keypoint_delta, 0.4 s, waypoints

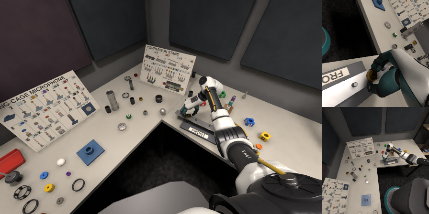R 173 648 513, 0 100 1, -99 1 -11, 36, tips 15 21 124, 24 72 125, 6 72 125, -10 40 66, -22 39 59. Base. Head -18 48. Camera 736, 0 75 66, 100 0 0

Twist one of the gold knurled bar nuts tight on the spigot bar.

R499504500494500513502499483t500500500i500500500m500501500r500500499l500500500 B500500500 E503500
